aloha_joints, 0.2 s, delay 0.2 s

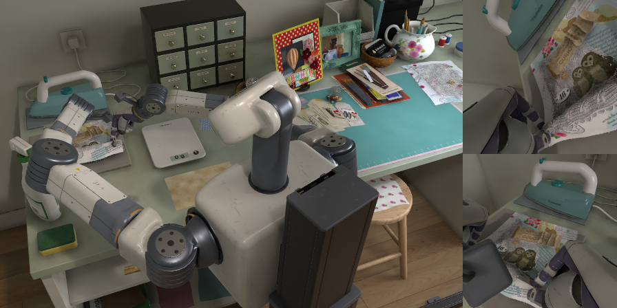R joints 73 12 -71 66 -121 53 -111, 707 75 366, -7 59 -81, 99 -5 -11, 0, tips 16 34 125, 17 49 125, 6 44 66, -10 42 58, -22 41 53. L joints 101 20 -119 59 73 -62 37, 747 236 366, -8 43 -90, -99 4 11, 0, tips 15 -38 124, 16 -55 125, 6 -45 65, -10 -42 57, -22 -41 52. Torso joints 533. Base. Camera -441 451 1344, 60 -44 -67, -60 -80 -1
[1.767, 0.348, -2.082, 1.035, 1.277, -1.082, 0.643, 0.00, 0.015, -0.038, 0.124, 0.016, -0.055, 0.125, 0.006, -0.045, 0.065, -0.010, -0.042, 0.057, -0.022, -0.041, 0.052, 1.282, 0.211, -1.236, 1.148, -2.103, 0.929, -1.937, 0.00, 0.016, 0.034, 0.125, 0.017, 0.049, 0.125, 0.006, 0.044, 0.066, -0.010, 0.042, 0.058, -0.022, 0.041, 0.053, 0.533, 0.000, 0.000, 0.000]

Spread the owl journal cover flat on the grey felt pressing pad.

[1.701, 0.294, -2.069, 0.914, 1.316, -1.106, 0.569, 0.00, 0.016, -0.044, 0.122, 0.017, -0.049, 0.123, 0.006, -0.045, 0.065, -0.011, -0.042, 0.058, -0.022, -0.041, 0.052, 1.253, 0.185, -1.228, 1.064, -2.035, 0.913, -2.001, 0.00, 0.015, 0.044, 0.123, 0.018, 0.040, 0.122, 0.006, 0.044, 0.066, -0.010, 0.042, 0.058, -0.022, 0.041, 0.052, 0.533, 0.000, 0.000, 0.000]
